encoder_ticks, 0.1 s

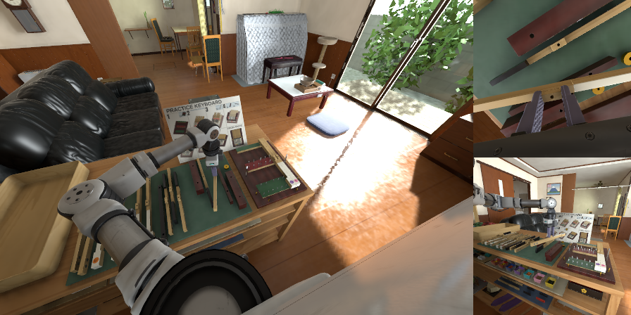R joints -42 86 90 109 94 91 -141, 704 -103 114, 0 0 -100, 96 -27 0, 28. Torso joints 638. Base. Camera 245 -29 671, 65 -25 -72, -37 -93 0
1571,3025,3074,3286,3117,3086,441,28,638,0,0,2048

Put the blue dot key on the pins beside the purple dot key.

1615,3062,3039,3270,3072,3107,600,0,626,0,0,2048
